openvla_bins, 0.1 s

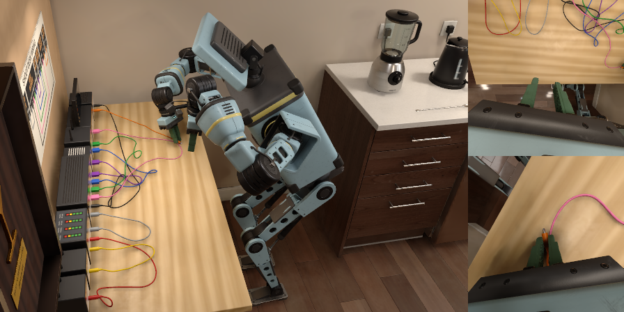R -250 -73 2044, 25 88 41, -53 48 -70, 11. L -135 -38 1496, -18 79 59, 0 -60 80, 31. Base. Camera 1184, 5 -80 -59

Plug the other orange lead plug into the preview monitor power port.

126 119 122 128 132 131 0 128 128 128 128 128 128 72 128 128 128
